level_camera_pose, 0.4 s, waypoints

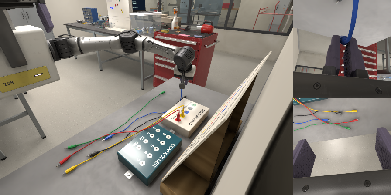R -272 52 356, 31 91 -28, -67 0 -74, 94. L 205 369 722, 23 88 42, -89 1 46, 10. Camera 481, 0 55 83, 100 0 0
R432513339531591472433500426094 L551592430523588542411501546010

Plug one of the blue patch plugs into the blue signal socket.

L543588418502600506401501513000
